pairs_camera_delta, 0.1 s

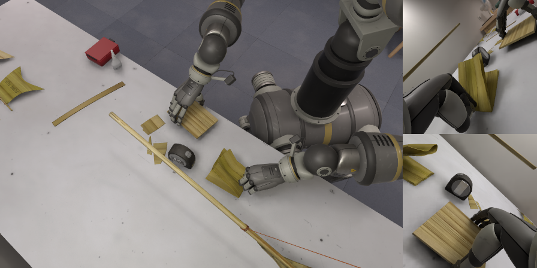R -33 -65 824, -1 49 87, -71 61 -35, 81, tips 13 -9 103, 18 90 103, 3 91 103, -11 90 102, -23 87 86. L 118 129 731, -34 49 80, 93 6 36, 0, tips 18 -37 67, 14 -40 105, 5 -36 62, -8 -33 55, -18 -32 50. Camera 1466, 1 -49 -87

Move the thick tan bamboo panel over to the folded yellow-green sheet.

R: position x=+4 y=+4 z=-19 rotation rx=+0.0 ry=-0.6 rz=-1.1 grip=-9 thumb thumb_x=+0 thumb_y=+10 thumb_z=+1 index index_x=+0 index_y=-5 index_z=+1 middle middle_x=+0 middle_y=-1 middle_z=+0 ring ring_x=+0 ring_y=-3 ring_z=+1 little little_x=+0 little_y=+0 little_z=+0 | L: position x=+1 y=+6 z=+10 rotation rx=+0.2 ry=+0.9 rz=-0.7 thumb thumb_x=+0 thumb_y=+0 thumb_z=+0 index index_x=-1 index_y=-5 index_z=+1 middle middle_x=+0 middle_y=+0 middle_z=+0 ring ring_x=+0 ring_y=+0 ring_z=+0 little little_x=+0 little_y=+0 little_z=+0
